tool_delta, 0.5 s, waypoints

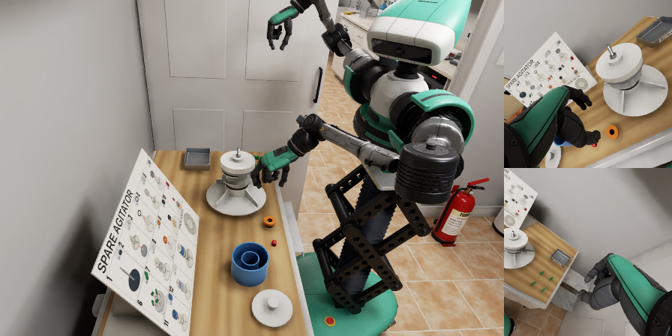R 110 287 1226, 0 100 0, -100 0 -8, 7, tips 15 31 124, 15 62 125, 6 44 75, -10 40 66, -21 39 59. L 91 578 789, -1 100 -1, 100 1 9, 52, tips 15 -13 125, 24 -80 126, 6 -80 125, -10 -40 65, -21 -39 57. Base. Camera 751, 3 56 83, 100 -6 0

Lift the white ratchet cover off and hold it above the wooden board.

R500500500500500500501t500500500i500501500m500500500r500500500l500500499 L567449417500500500500t500500500i500500500r500500501l500500503
